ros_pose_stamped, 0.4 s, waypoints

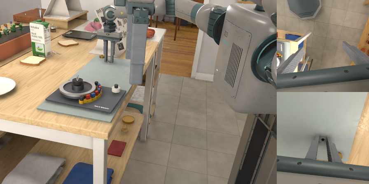R 506 -665 23, 0 0 -100, 94 -35 0, 24. L 459 241 353, 0 0 -100, 0 100 0, 128. Base. Camera 514 784 565, -12 -88 -45, -99 9 7
right_pose: {position: {x: 0.5057, y: -0.6650, z: 0.0232}, orientation: {x: -0.822, y: -0.570, z: 0.000, w: 0.002}}
right_gripper: {position: 0.0243}
left_pose: {position: {x: 0.4592, y: 0.2413, z: 0.3529}, orientation: {x: 0.001, y: -1.000, z: -0.001, w: 0.001}}
left_gripper: {position: 0.1280}
base: {forward: 0.0000, left: 0.0000, turn_left: 0.000}

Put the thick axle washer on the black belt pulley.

right_pose: {position: {x: 0.5273, y: -0.5987, z: 0.0696}, orientation: {x: -0.807, y: -0.591, z: -0.001, w: 0.002}}
right_gripper: {position: 0.0000}
left_pose: {position: {x: 0.4590, y: 0.2414, z: 0.3530}, orientation: {x: 0.001, y: -1.000, z: 0.000, w: 0.001}}
